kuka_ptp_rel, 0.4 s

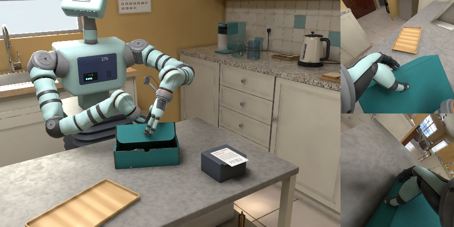R joints 48 13 -40 99 72 -94 21, 442 69 46, 0 0 -100, 35 94 0, 59, tips 14 4 104, 18 75 105, 4 76 105. L joints 74 34 -48 76 107 -84 60, 560 8 155, -43 -34 -83, -86 44 26, 50, tips 13 -8 104, 18 -71 106, 3 -71 106. Torso joints 239. Base. Camera 1549 -487 605, -80 49 -34, 53 85 -3

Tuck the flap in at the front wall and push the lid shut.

R: PTP_REL {A1 0.00, A2 0.00, A3 0.02, A4 -0.06, A5 0.02, A6 0.03, A7 -0.07}
R: GRIP(60.0)
R: SET_thumb({thumb_x -0.8, thumb_y -0.9, thumb_z 0.3})
R: SET_middle({middle_x -0.5, middle_y -1.1, middle_z 0.0})
L: PTP_REL {A1 0.96, A2 -0.65, A3 -0.64, A4 -2.23, A5 2.47, A6 -2.10, A7 0.45}
L: GRIP(44.4)
L: SET_thumb({thumb_x -0.1, thumb_y -4.7, thumb_z -0.3})
L: SET_index({index_x 0.0, index_y 2.8, index_z 0.0})
L: SET_middle({middle_x 0.3, middle_y -4.7, middle_z 0.7})
